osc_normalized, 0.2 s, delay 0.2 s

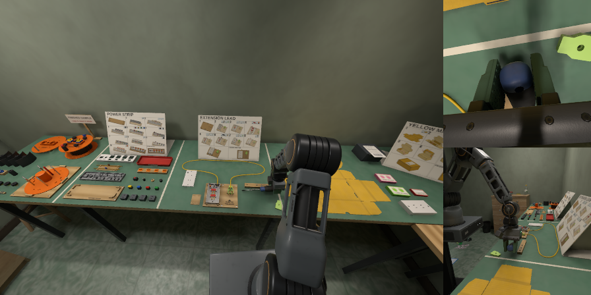R 471 -164 44, -2 -14 -99, -99 11 0, 33. Base. Camera 24 161 745, 75 -4 -66, -6 -100 0

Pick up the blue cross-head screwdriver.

[0.010, 0.081, 0.069, -0.133, 0.016, 0.002, 0.57, 0.000, 0.000, 0.000]
